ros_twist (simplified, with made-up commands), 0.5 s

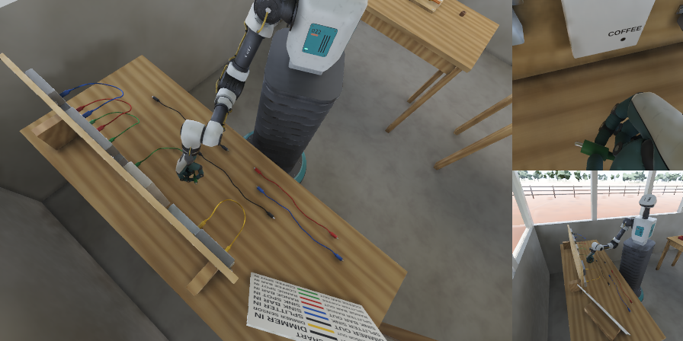R 511 -330 77, 23 52 -82, 38 -83 -41, 3, tips 18 34 106, 19 58 108, 7 45 64, -10 43 56, -22 42 51. Base. Camera 812 -128 1009, -39 2 -92, -20 97 11

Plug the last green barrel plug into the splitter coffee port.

twist: {linear: {x: -0.016, y: -0.066, z: 0.008}, angular: {x: 0.31, y: 0.12, z: -0.60}}
gripper: {position: 0.000}
thumb: {thumb_x: 0.000, thumb_y: 0.000, thumb_z: 0.000}
index: {index_x: 0.000, index_y: 0.000, index_z: 0.000}
middle: {middle_x: 0.000, middle_y: 0.000, middle_z: 0.000}
ring: {ring_x: 0.000, ring_y: 0.000, ring_z: 0.000}
little: {little_x: 0.000, little_y: 0.000, little_z: 0.000}
cmd_vel: {linear: {x: 0.000, y: 0.000}, angular: {z: 0.000}}
